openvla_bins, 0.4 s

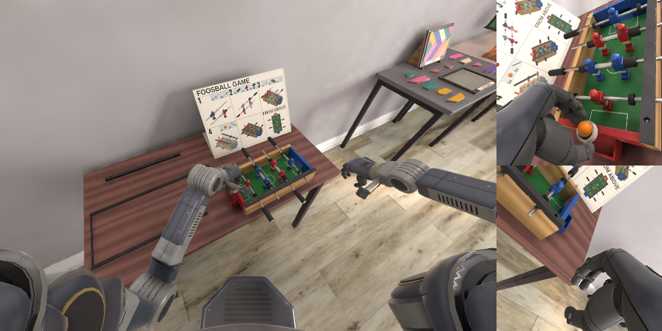R 391 54 701, 25 49 84, -44 -71 55, 31, tips 15 24 124, 24 70 126, 7 70 125, -10 40 66, -22 39 59. L -56 80 704, 0 60 80, -37 74 -56, 34, tips 15 -22 125, 24 -71 125, 6 -71 125, -10 -41 65, -21 -40 59. Base. Head 0 53. Camera 700, 0 -60 -80

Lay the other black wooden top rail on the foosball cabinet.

128 128 128 128 128 128 82 128 128 128 128 128 128 128 128 128 128 128 128 128 128 128 128 118 115 128 128 128 90 128 128 128 128 128 128 128 128 128 128 129 128 128 129 129 128 128 128 128 128
